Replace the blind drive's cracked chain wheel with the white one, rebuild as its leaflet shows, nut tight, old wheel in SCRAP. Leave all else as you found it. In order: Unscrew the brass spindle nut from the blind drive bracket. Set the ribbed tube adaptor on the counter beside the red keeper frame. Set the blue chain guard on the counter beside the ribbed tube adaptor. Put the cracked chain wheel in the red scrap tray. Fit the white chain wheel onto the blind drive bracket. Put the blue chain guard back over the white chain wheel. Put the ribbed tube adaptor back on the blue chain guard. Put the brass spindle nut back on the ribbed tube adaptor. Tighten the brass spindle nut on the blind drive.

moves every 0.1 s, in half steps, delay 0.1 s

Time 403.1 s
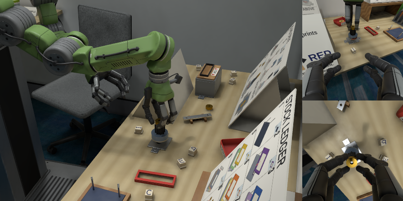C531 R502663491500600500565500424022t518481647i518520647m482517647r482481647e428612508 L465660526560558444431500427059t518538647i518462647m482462646r482537646e388637626

R499500503500486500500t500501500i500498500r500502500
R498500501500452500500
R496498502499420498500
R496498502499398498500
R496496502500390500500
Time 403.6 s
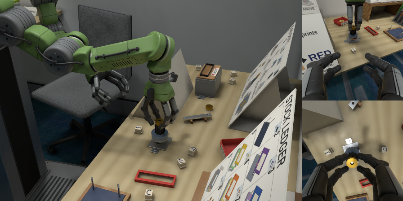C531 R502663491500600500590500456020t518482647i518518647m482518647r482482647e428613509 L465660526559558444431500427059t518538647i518462647m482462646r482537646e388637626

R496498502501386502500
R498498501500386500500t500505500i500495500m500495500r500505500
R498498501500386500500i500494500
R498498501500390500500t500505500i500494500m500495500r500506500
R498498501500398500500t500505500i500494500m500494500r500506500
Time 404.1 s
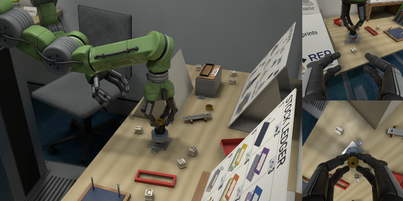C531 R502663491500600500584500554011t518486647i518514647m482514647r482486647e428611509 L465660526559558444431500427059t518538647i518462647m482462646r482537646e388637626

R497498499500420500500t500505500i500494500m500495500r500506500
R498498501500460500500t500505500i500499500m500494500r500506500
R498498501500504500500t500505500i500500499m500494500r500506500
R498498501500548500500t500502499i500494498m500496498r500504498
R498498501500580500500t500507496i500486494m500488494r500511494
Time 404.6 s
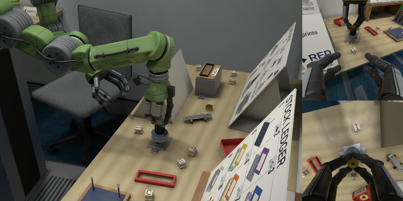C531 R502663491500600500558500582001t518493647i518510647m482508648r482493647e428611508 L465660526560558444431500427059t518538647i518462647m482462646r482537646e388637626

R498498501500600500500t500512494i500480492m500481490r500516491
R497498499500610500500t500511495i500485493m500483492r500513493
R496496500498616501500t500509496m500486494r500512495
R497496499497616499500t500511495i500486493m500486493r500512494
R497496499499614498500t499511494i500488493m500482491r500512493
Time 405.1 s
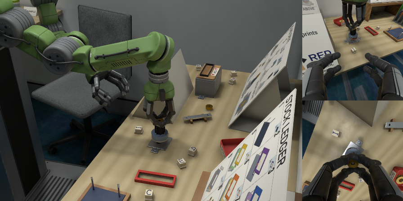C531 R502663491499600500600501501000t519493646i518500644m482508647r482500644e428612509 L465660526560558444431500427059t518538647i518462647m482462646r482537646e388637626

R497496499500612500500t499515493i500488493m500478489r500512493
R497496499500604500500
R497500497500582500500
R497502497500546500500
Rt500518491
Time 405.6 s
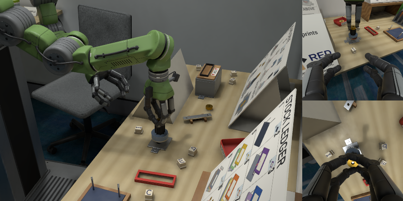C531 R502662491500600500567500426000t518489648i518497642m482512648r482504642e428613509 L465660526560558444431500427059t518538647i518462647m482462646r482537646e388637626

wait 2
Rt500518492i500492496m500476488r500507496
Rt500510495i500502500m500485493r500498500
Rt500499498i500515504m500499497r500485504
Rt500494499i500522505m500506499r500478505
Ri500526506m500505499r500475506
Ri500530507r500471507
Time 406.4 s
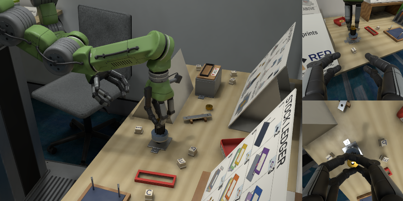C531 R502663491500600500565500424000t519483647i518496639m482516647r482503640e428613509 L465660526559558444431500427059t518538647i518462647m482462646r482537646e388637626

Ri500534510r500468508
Ri500539511r500464509
Ri500543511r500460510
Ri500543509r500461509
R499494498t500497500i500505500m500503500r500495500
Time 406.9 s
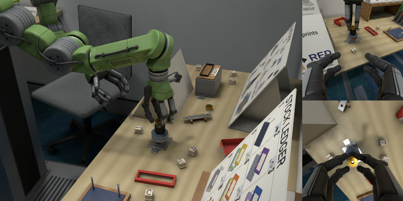C531 R502663491500600500565500424033t519482647i518531649m482518647r482469648e428613508 L465660526560558444431500427059t518538647i518462647m482462646r482537646e388637626

R497468499t500491500i500494498m500509500
R489446494499502498500t500489500i500492498m500511500r500506498
R476438480495506493500r500503499
R463440463491512489500
R452446453490516487500
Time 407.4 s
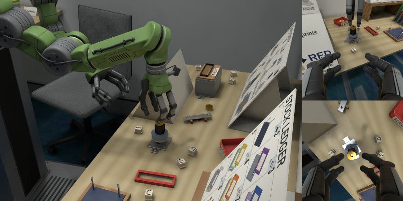C531 R499652487503600498562496422044t519471647i518530647m482529647r482470647e425614507 L465660526559558444431500427059t518538647i518462647m482462646r482537646e388637626

R447452446489518485500
R446454442489518485500
R449458445490516487500
R456464456491514489500
R467474468494510492500
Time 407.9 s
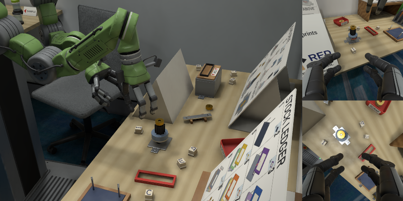C531 R487640473517598487548481414044t519470647i518530647m482530647r482470647e414619504 L465660526559558444431500427059t518538647i518462647m482462646r482537646e388637626

R482486484496506495500
hold
hold
hold
hold
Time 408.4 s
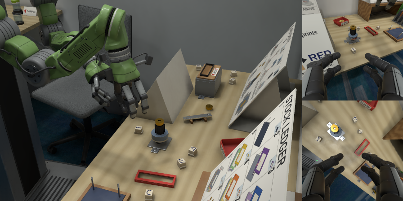C531 R484638469519597484544477413044t519470647i518530647m482530647r482470647e412620504 L465660526559558444431500427059t518538647i518462647m482462646r482537646e388637626

hold
hold
hold
hold
hold
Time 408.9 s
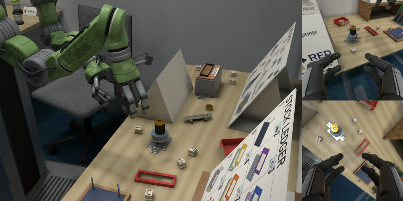C531 R484638470519597484544477413044t519470647i518530647m482530647r482470647e412620504 L465660526560558444431500427059t518538647i518462647m482462646r482537646e388637626

hold
hold
hold
hold
hold
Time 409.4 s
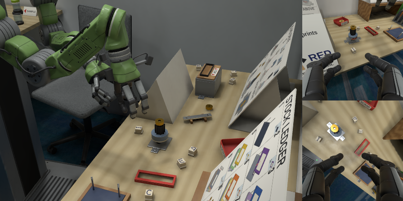C531 R484638469519597484544477413044t519470647i518530647m482530647r482470647e412620504 L465660526560558444431500427059t518538647i518462647m482462646r482537646e388637626

done
